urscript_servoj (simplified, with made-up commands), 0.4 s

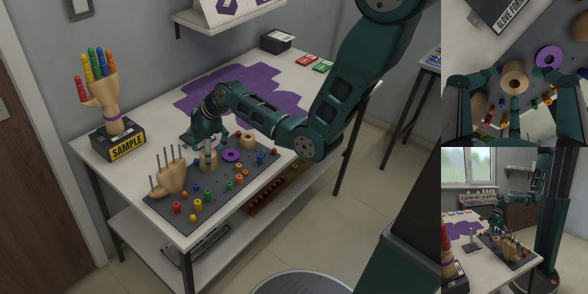R joints -3 7 89 14 -58 159, 484 46 68, 0 0 -100, -93 -37 0, 70, tips 0 -43 152, 38 22 152, -37 22 152. Torso joints 766. Base. Camera -147 542 790, 57 -49 -66, -66 -75 -1
servoj([-0.0591, 0.1165, 1.5600, 0.2406, -1.0162, 2.7670])
rq_move(134)
set_thumb([0.000, -0.043, 0.152])
set_index([0.038, 0.022, 0.152])
set_middle([-0.037, 0.022, 0.152])
set_torso([0.766])
set_base([0.000, 0.000, 0.0000])

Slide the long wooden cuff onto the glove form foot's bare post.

servoj([-0.0588, 0.1175, 1.5111, 0.2488, -0.9683, 2.7515])
set_middle([-0.038, 0.022, 0.153])
set_base([0.000, 0.000, -0.0001])
